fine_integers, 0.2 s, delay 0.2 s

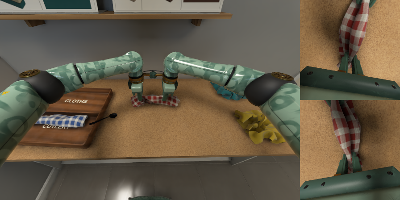R 596 -79 872, 5 8 -100, 100 0 5, 13. L 597 54 873, 4 -6 -100, -100 0 -4, 11. Base. Head 0 46. Camera 194 0 1267, 70 0 -72, 0 -100 0
59628,-7897,87233,-22015,-21999,-1450,1298,59712,5369,87297,22088,-22095,1182,1089,0,0,0,7,7986

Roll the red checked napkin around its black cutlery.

57367,-7888,85109,-21820,-21759,-941,1063,57470,5355,85167,21946,-21922,801,893,8,-13,2,9,7981
